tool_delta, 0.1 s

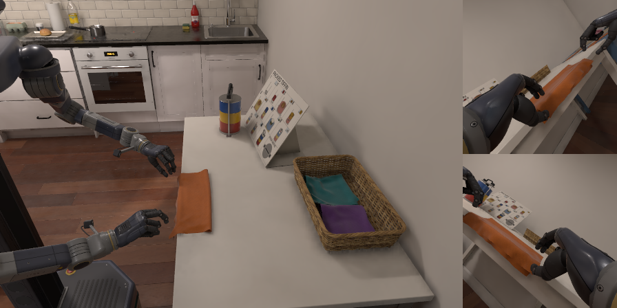R -220 735 700, 68 60 42, 51 -80 31, 34, tips 15 23 124, 24 71 125, 6 71 125, -10 41 66, -21 39 60. L -241 740 984, 56 73 -39, -60 68 42, 34, tips 15 -22 124, 24 -71 125, 6 -71 125, -10 -40 66, -21 -39 59. Base. Camera 1604, 0 55 83, 100 0 0

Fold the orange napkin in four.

R503497491502500500503t500498500i500501500m500501500r500500500l500500500 L504507493499501501503t500502500i500499500m500499500r500500500l500500499 B500500500
